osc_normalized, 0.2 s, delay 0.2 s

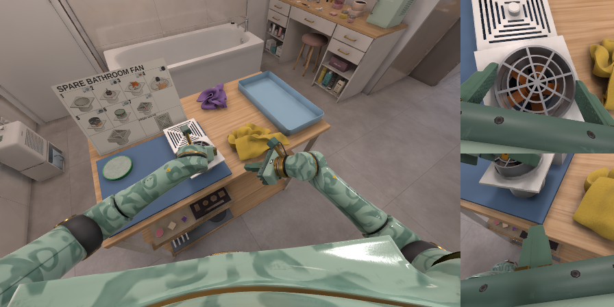R 412 -109 105, 42 66 -62, 83 -55 -2, 0. L 507 68 101, 68 3 -74, 3 -100 -1, 104. Base. Camera 110 -8 635, 57 -7 -82, -11 -99 0

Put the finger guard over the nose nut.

[0.000, 0.000, 0.000, 0.000, 0.000, 0.000, 1.00, 0.003, 0.000, 0.003, 0.000, 0.000, 0.000, -1.00, 0.000, 0.000, 0.000]
